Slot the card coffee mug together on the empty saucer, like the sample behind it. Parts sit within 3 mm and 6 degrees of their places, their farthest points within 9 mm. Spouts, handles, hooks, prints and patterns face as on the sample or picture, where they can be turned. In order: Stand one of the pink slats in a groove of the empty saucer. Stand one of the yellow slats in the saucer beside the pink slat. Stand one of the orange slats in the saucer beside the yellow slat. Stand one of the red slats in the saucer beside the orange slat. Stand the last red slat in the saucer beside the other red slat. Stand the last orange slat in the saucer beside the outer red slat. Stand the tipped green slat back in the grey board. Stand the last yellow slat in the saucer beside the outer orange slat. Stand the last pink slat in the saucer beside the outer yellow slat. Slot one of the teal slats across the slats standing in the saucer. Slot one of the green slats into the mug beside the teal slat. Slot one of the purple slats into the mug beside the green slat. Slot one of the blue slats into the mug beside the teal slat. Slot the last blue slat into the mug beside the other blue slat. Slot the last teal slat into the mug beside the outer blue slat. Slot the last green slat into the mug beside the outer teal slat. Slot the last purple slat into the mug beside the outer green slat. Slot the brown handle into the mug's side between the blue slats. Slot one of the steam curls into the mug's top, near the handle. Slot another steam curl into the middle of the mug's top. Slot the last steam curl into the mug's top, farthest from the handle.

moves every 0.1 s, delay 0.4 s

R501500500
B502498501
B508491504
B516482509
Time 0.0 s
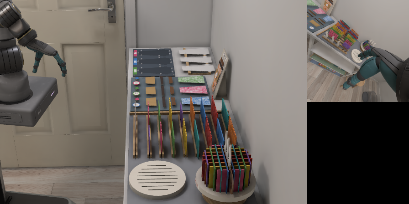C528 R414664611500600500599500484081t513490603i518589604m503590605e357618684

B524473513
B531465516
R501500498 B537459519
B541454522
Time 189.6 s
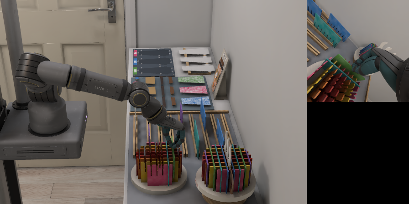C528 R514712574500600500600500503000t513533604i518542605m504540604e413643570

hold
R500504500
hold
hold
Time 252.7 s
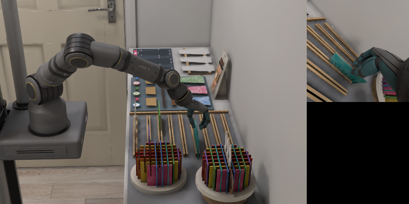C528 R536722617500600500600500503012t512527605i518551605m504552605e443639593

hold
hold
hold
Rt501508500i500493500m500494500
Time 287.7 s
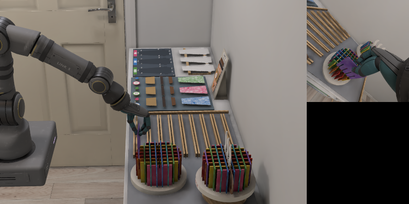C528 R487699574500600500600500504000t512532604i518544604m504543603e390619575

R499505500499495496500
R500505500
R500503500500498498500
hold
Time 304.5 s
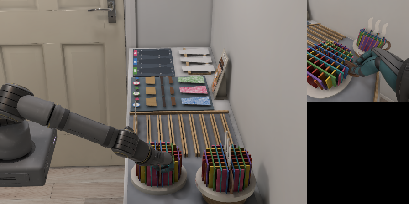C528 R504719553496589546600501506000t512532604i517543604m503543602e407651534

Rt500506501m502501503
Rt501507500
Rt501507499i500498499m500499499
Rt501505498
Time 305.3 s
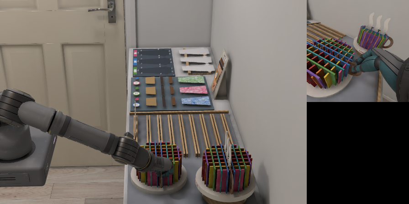C528 R503722552496588548600501506000t512534606i518545605m505546606e407653533

Rt500497500i500503500m500503500
Rt500493500i500506501m500506500
Rt501493499i500507500m500506499
Rt501496499i500504500m499504499
Ri500501500
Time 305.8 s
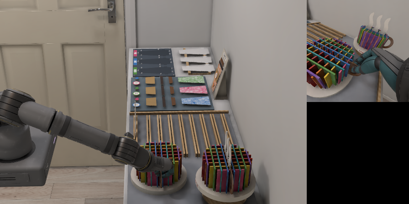C528 R504723552496588548600501506005t512530606i518548605m505548606e407653533

hold
hold
R500499500
R500493500
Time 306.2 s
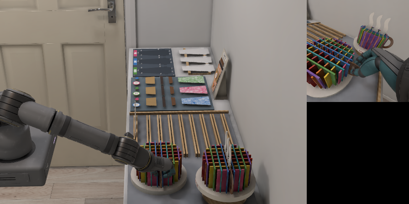C528 R504723552496588548600501506015t513525605i518553605m504553605e407653533

R500485500
R501477500
R501473500
R500474500
R500478500
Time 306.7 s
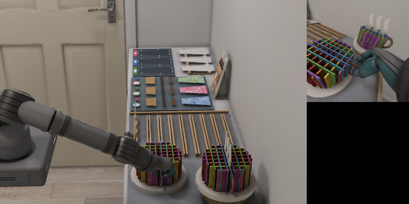C528 R503720552496588548600501506015t513525605i518553605m504553605e407652533

R500486501
hold
R500497500
R500499500
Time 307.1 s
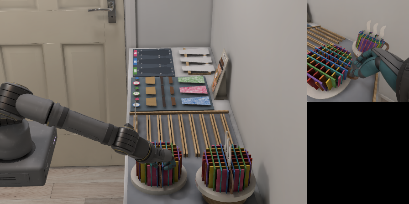C528 R503712552496588548600501506015t513525605i518553605m504553605e406649535

hold
hold
R498495507499500500500t500504500i500499500m500499500
R496491516498500500500t501508498i500496499m500498499
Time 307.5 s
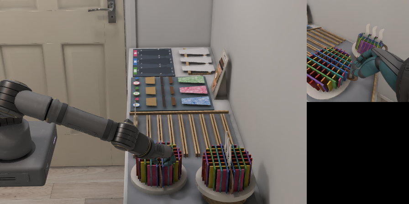C528 R504711552496588548600501506015t513525605i518553605m504553605e405648535

R492490534495500500500t500501500i500499500m500499500
R488493549492500500500
R484497561489501500500
R482500567488501499500
R481502569488501499500
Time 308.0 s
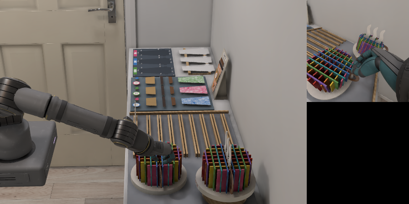C528 R502709558496589545600501506009t513529604i518551605m504552605e404644537

R481504570488501499500
R481506570488500500500
R481508570488500500500
R482508567488500500500
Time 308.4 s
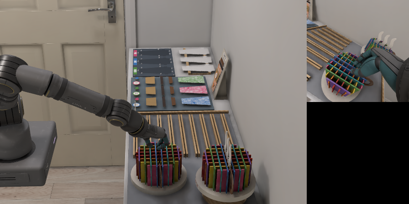C528 R497709576497594535600501505012t513527605i518552605m504552605e402632550

R483507564489501499500e497486561
R484506562489501499500e496491553
R484506563490501499500e497495545
R484506564490500498500e500499539
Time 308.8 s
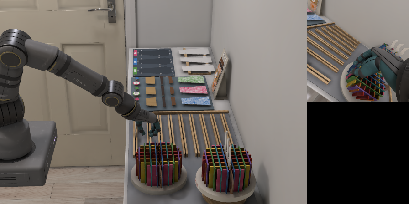C528 R491712597497597522600502505012t513527605i518552605m504552605e403623570

R484506564490501498500e504502532
R486505557490501498500
R489504546492501498500
R493503531
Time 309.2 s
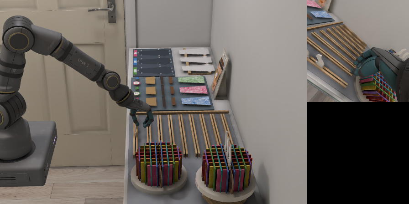C528 R485715619498600509600502504012t513527605i518552605m504552605e402621585

R496501517497500499500
hold
hold
hold
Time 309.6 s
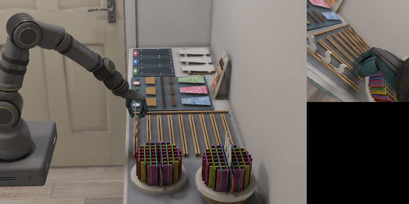C528 R482716632500600501600500503012t513527605i518552605m504552605e404622592

hold
R501508499
R501515499
R500523499
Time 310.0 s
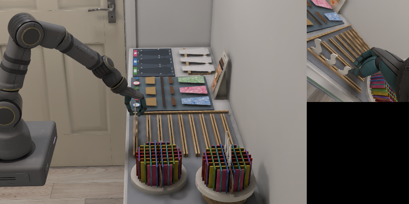C528 R481716634500600500600500503012t513527605i518552605m504552605e404622593

R500527499
R500529499
R500529499
R500527499
R500522499
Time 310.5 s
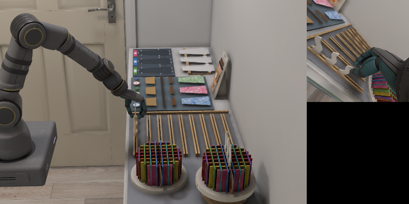C528 R482722633500600500600500503012t513527605i518552605m504552605e407624595

R500515500
hold
hold
hold
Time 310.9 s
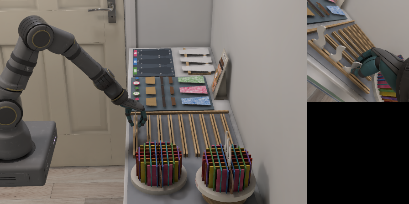C528 R482730633500600500600500503012t513527605i518552605m504552605e412627597

hold
Rt500506500i500493500m500494500
Ri500492499m500492499
hold
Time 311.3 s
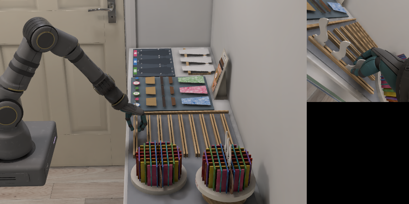C528 R481732634500600500600500503012t513527605i518552605m504552605e413627598

hold
Rt500503499i500497499m500498499
Rt500504499i500496499m500497499
Rt500506498i499496498m500496497
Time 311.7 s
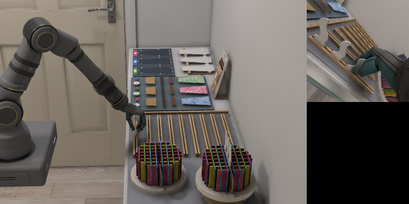C528 R481732634500600500600500503001t513531605i518545605m504546605e413627598

Rt500507498i499495498m500496497
Rt501508497m500496497
Rt501509497
hold
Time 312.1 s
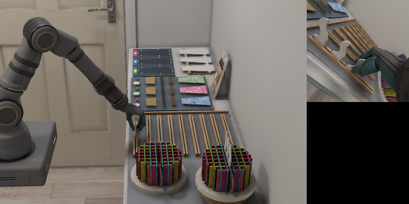C528 R481732634500600500600500503000t512532605i518544604m504544604e413627598

hold
R500490499
R501479499
R501462498
R503451494
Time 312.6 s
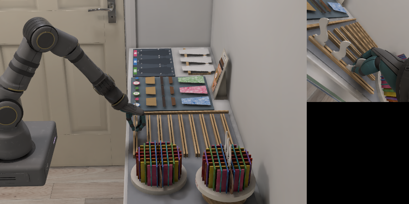C528 R481732634500600500600500503000t512532605i517544604m503544603e413627598

R508448481
R514453465
R521461450
R524468441
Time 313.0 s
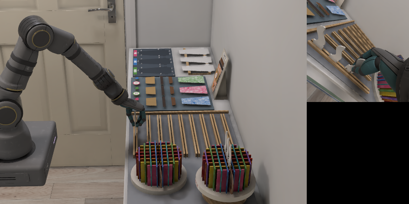C528 R482721633501600500600499503000t512532605i517544604m503543603e408624595

R525475436500499500500
R525480432
R523486430
R522491429
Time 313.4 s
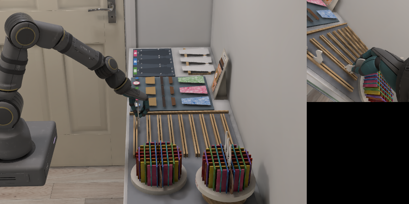C528 R487710621500600500600500503000t512532605i517544604m503543603e401621589

R519496428
R518499428
R517500430
R516501434
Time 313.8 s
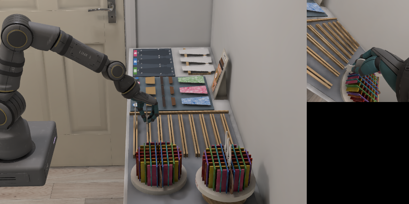C528 R495705599500600500600500503000t512532605i517544604m503543603e401621583

R513501445
R510501458
R506500475
hold
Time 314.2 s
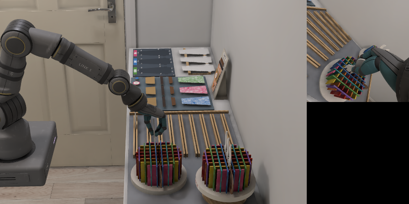C528 R501705575500600500600500503000t512532605i517544604m503543603e404623575

hold
hold
hold
R500500498502498501500
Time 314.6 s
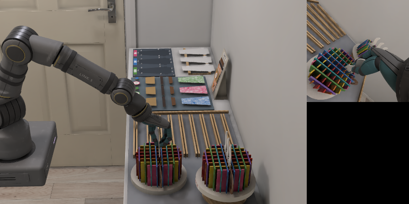C528 R503705567500600500600500503000t512532605i517544604m503543603e406624570

R501501496504496502500e502505485
R501501494505495503500e503507481
R501502494505495503500
R501505496504497502500
R500510498
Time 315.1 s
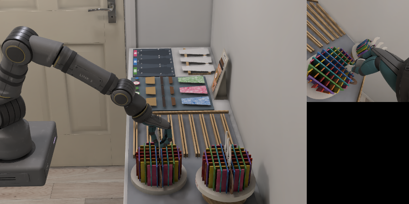C528 R503705567500600500600500504000t512532605i517544604m503543603e406625568

R500514499
R500516499
R501516500
R500517500
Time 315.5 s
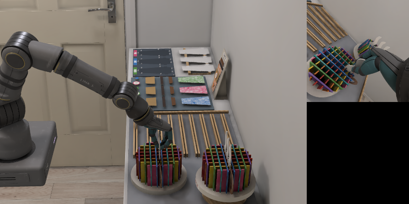C528 R503706565497600505600503509000t512532605i517544604m503543603e408627563

R500517500
R500516500
hold
R500507500
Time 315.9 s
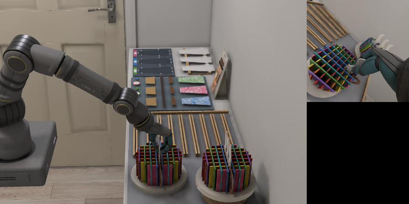C528 R503711565497600506600503509000t512532604i517544604m503543603e409628562

hold
hold
hold
Rt500501500i501500500m500500501
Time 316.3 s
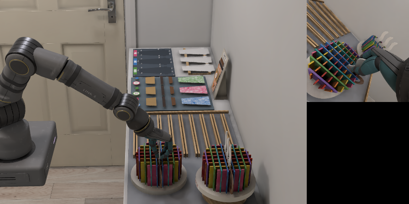C528 R503715565497600506600503509000t512532604i517544604m503543603e411629561

R501502500t500499500i500500501m500500501
R501501500i500501500m500501500
Rt500499499i499501499m500501499
Rt500498499i500502499m500503499
Rt500497500i500503500m500503500
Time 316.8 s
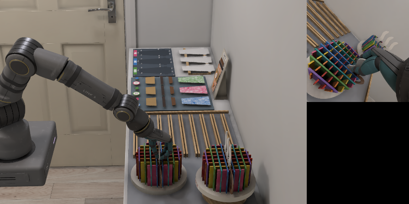C528 R503715565497600506600503509000t512531605i518545605m503544604e411630561

Rt500493500i500508501m500508501
Ri500508501m500508502
hold
Ri500503500m500504501
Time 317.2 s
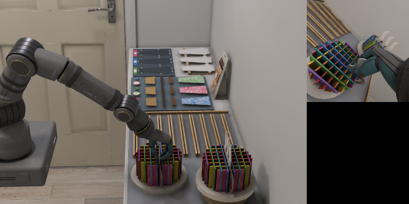C528 R503715565496600506600503509006t512528604i517547604m503547603e411630561

Ri500502500m500502501
hold
R500497505
R499495515
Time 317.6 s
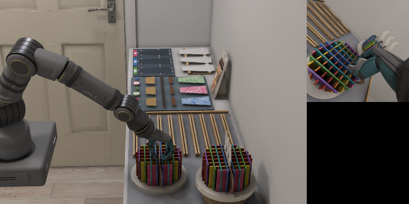C528 R503715565496600506600503509018t512523604i517554605m503554605e411630561

R498492527
R497490539
R494489549499500500500
R489489558499501500500
R483491565
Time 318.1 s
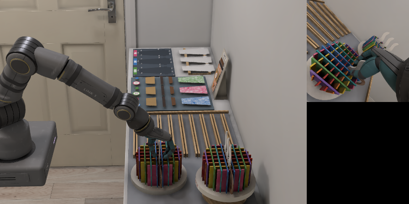C528 R503714569496600506600503509020t512523604i517555605m503555605e410628563

R480493569499502499500
R479496570498502499500
R479499571
R479503571499502499500
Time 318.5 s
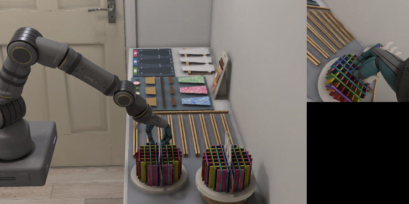C528 R500711586496600505600503508020t512523604i517555605m503555605e408624574

R479507571499502499500
R479509571499502499500
R479510571499502499500
R479510570499502499500
